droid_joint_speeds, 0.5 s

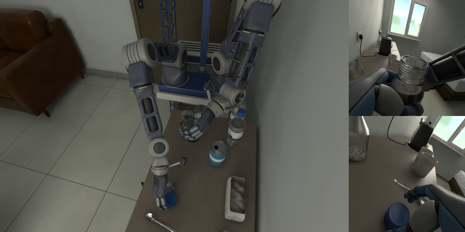R joints 7 54 25 93 61 -10 -50, 829 17 37, 3 33 -94, 99 -10 0, 67, tips 12 -1 104, 20 79 105, 5 80 105, -8 34 55. L joints 39 19 34 141 -55 -46 85, 626 26 227, 15 -87 -46, -98 -17 0, 37, tips 13 -15 104, 17 -63 105, 4 -66 105, -11 -71 102. Torso joints 509. Camera 1054 145 804, -62 -22 -76, -27 96 -6

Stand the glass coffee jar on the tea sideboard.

[0.08, 0.12, 0.15, -0.02, -0.10, -0.12, -0.02, 0.16, 0.000, 0.000, 0.000, 0.000, 0.000, 0.000, 0.000, 0.000, 0.000, 0.000, 0.000, 0.000, 0.07, 0.01, 0.07, 0.00, 0.00, 0.02, -0.01, 0.73, 0.000, 0.000, 0.000, 0.000, 0.000, 0.000, 0.000, 0.000, 0.000, 0.000, 0.000, 0.000, -0.002]
